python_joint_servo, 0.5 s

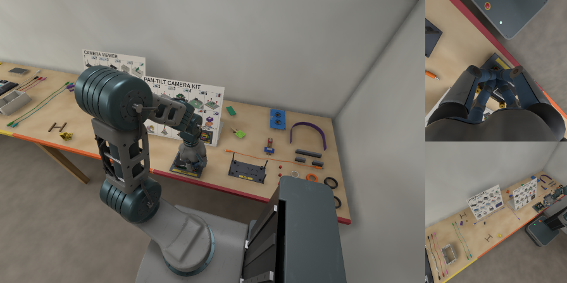R joints 17 87 9 137 0 34 -104, 154 -306 70, 1 0 -100, 100 -1 1, 0, tips 0 -9 156, 9 0 156, 0 9 156, -9 0 156. Torso joints 584. Base. Head -74 50. Camera -40 90 752, 17 -62 -77, -96 -27 0
arm.servo_j([0.300, 1.523, 0.160, 2.393, -0.008, 0.590, -1.811])
arm.gripper.move(0.000)
arm.move_thumb(0.000, -0.009, 0.156)
arm.move_index(0.009, 0.000, 0.156)
arm.move_middle(0.000, 0.009, 0.156)
arm.move_ring(-0.009, 0.000, 0.156)
torso.move(0.584)
base.move(0.000, 0.000, 0.000)
head.move(-1.299, 0.878)

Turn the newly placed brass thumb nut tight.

arm.servo_j([0.298, 1.515, 0.187, 2.389, 0.001, 0.573, -0.812])
arm.move_thumb(0.000, 0.016, 0.138)
arm.move_index(-0.029, 0.000, 0.124)
arm.move_middle(0.000, -0.030, 0.124)
arm.move_ring(0.029, 0.000, 0.124)
